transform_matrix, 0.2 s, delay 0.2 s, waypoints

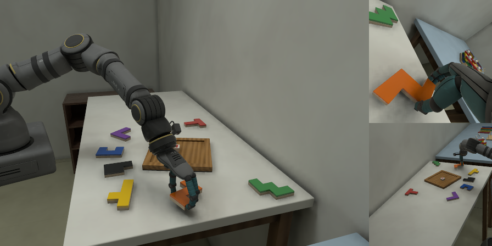R 402 -440 814, 0 0 -100, 16 -99 0, 50, tips 13 7 105, 17 70 106, 3 70 105. Base. Camera 134 -873 1188, 50 79 -35, 85 -53 0
matrix: 0.987 0.163 0.003 0.402 0.163 -0.987 0.003 -0.440 0.004 -0.002 -1.000 0.814; gripper: 0.050; thumb: 0.013 0.007 0.105; index: 0.017 0.070 0.106; middle: 0.003 0.070 0.105
base: 0.000 0.000 0.000

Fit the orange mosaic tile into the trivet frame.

matrix: 0.876 0.482 0.015 0.443 0.482 -0.876 0.023 -0.364 0.024 -0.013 -1.000 0.841; gripper: 0.035; thumb: 0.014 0.026 0.103; index: 0.017 0.057 0.104; middle: 0.004 0.063 0.104
